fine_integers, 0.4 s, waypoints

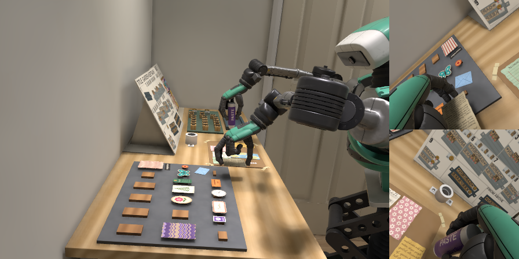R 587 -157 111, -8 -3 -100, 92 37 -9, 24, tips 15 26 124, 24 65 125, 6 64 124, -10 43 56, -22 42 51. L 468 184 61, 0 3 -100, -92 -39 -1, 67, tips 15 -5 124, 24 -87 125, 6 -87 125, -10 -41 65, -22 -39 58. Base. Camera 220 1129 440, 36 -89 -28, -92 -39 6
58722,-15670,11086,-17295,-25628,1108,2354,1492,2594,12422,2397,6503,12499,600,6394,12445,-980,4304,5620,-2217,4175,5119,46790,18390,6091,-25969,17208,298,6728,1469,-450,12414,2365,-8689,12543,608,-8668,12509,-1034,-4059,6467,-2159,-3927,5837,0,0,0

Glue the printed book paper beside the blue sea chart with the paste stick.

58737,-15631,11074,-17305,-25634,1104,883,1693,4100,12018,2260,5540,12227,592,5883,12257,-993,4235,5576,-2188,4179,5126,44976,7322,5686,-25966,17185,187,6565,1465,-590,12420,2364,-8609,12546,607,-8584,12503,-1046,-4078,6470,-2120,-3919,5880,-1,-1,0
